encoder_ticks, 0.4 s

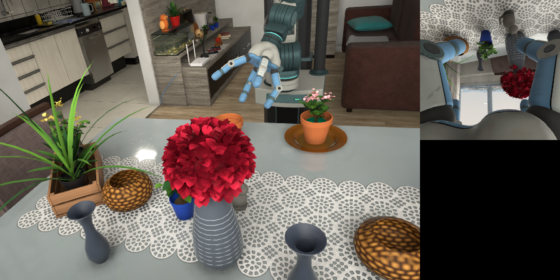R joints -15 -1 -15 127 30 24 -28, 636 -6 1053, 68 -29 -68, 73 43 54, 152, tips 0 -65 158, 68 0 158, 0 107 151, -106 0 151. Torso joints 528. Camera 1474 220 1409, -79 -35 -50, -34 93 -11
1880,2038,1881,3493,2394,2323,1733,152,0,-65,158,68,0,158,0,107,151,-106,0,151,528

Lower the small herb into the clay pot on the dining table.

2024,2041,2044,3456,2233,2150,1699,152,0,-65,157,68,0,158,0,107,151,-106,0,151,528
